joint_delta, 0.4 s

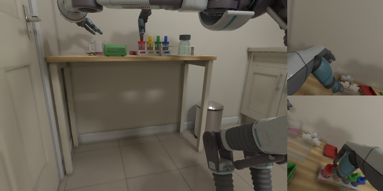R joints 142 -13 -92 73 65 -89 91, 744 385 980, 6 1 -100, 100 -8 6, 4, tips 21 41 153, 24 76 155, 9 56 80. L joints -46 101 84 63 146 -41 0, 850 707 1012, 44 -71 -54, -89 -43 -15, 97, tips 21 0 154, 30 -117 155, 5 -117 155. Torso joints 265. Camera -477 578 887, 95 -16 -28, -17 -99 0

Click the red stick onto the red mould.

R539518539525529460490515t500489500i498510499m500499511 L499500500501500501500501t500500500i500499500m500500500
